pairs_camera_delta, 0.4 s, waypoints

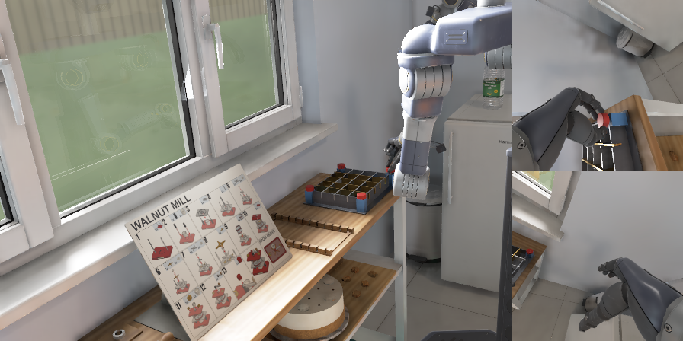R 607 -413 1848, 10 94 33, -65 -19 74, 96, tips 15 -12 123, 21 106 124, 4 106 125, -13 107 122, -28 104 102. L 482 -13 1797, -38 79 48, -25 41 -88, 21, tips 14 -28 124, 24 -65 126, 6 -62 125, -10 -43 56, -22 -42 51. Base. Camera 706, -10 -94 -33

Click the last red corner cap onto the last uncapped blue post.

R: position x=+0 y=+0 z=+1 rotation rx=+0.1 ry=+0.0 rz=+0.0 | L: position x=+1 y=+8 z=+3 rotation rx=-0.3 ry=+0.0 rz=+0.0 grip=-15 thumb thumb_x=+3 thumb_y=-15 thumb_z=-3 index index_x=-2 index_y=+10 index_z=-3 middle middle_x=+0 middle_y=+0 middle_z=+0 ring ring_x=+0 ring_y=+0 ring_z=+0 little little_x=+0 little_y=+0 little_z=+0 | base forward=+0 left=+0 turn_left=+0.0
